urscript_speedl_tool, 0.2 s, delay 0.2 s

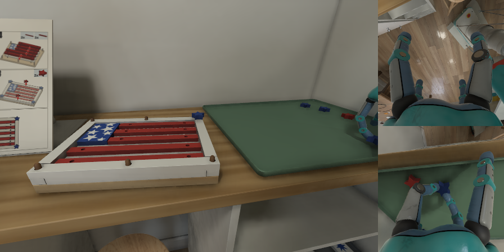R 418 174 335, 1 100 2, -77 -1 64, 12, tips 0 -13 123, 85 0 118, 0 13 123, -84 0 118. L -353 -1 -44, 0 100 0, 79 0 62, 126, tips 0 73 123, 73 0 123, 0 -73 123, -73 0 123. Base. Head -38 24. Camera 202, 0 41 91, 100 0 0

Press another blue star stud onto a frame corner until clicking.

speedl(in_tool([0.094, 0.184, -0.040, -0.01, 0.00, -0.54]), a=5) # right
rq_move(255) # right
set_thumb([0.000, 0.000, 0.000]) # right
set_index([0.000, 0.000, 0.000]) # right
set_middle([0.000, 0.008, 0.005]) # right
set_ring([0.009, 0.000, 0.005]) # right
speedl(in_tool([0.000, 0.000, 0.000, 0.00, 0.00, 0.00]), a=5) # left
rq_move(0) # left
set_thumb([0.000, 0.000, 0.000]) # left
set_index([0.000, 0.000, 0.000]) # left
set_middle([0.000, 0.000, 0.000]) # left
set_ring([0.000, 0.000, 0.000]) # left
set_base([0.000, 0.000, 0.00])
set_head([0.00, 0.00])
